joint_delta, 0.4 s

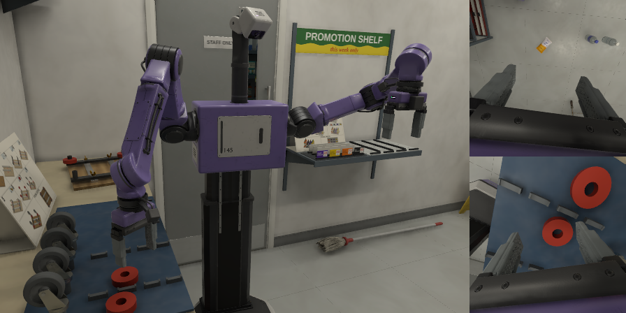R joints 143 5 -19 107 23 -44 124, 466 -378 95, 0 0 -100, 65 -76 0, 83. L joints 152 68 55 97 58 142 151, 433 393 358, 0 0 -100, 0 100 0, 94. Torso joints 778. Base. Camera 1219 -339 550, -93 26 -27, 26 96 2

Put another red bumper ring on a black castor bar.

R501502500500500501498500 L503501499502498503499500 B501500484
